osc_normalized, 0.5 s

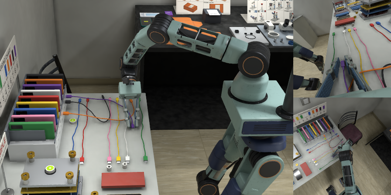R 460 -133 22, -6 79 -61, 100 8 0, 23. Base. Camera 532 1285 1041, -8 -84 -53, -100 7 4

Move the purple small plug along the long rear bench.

[0.006, -0.045, 0.160, 0.006, -0.004, 0.001, 0.54, 0.000, 0.000, 0.000]
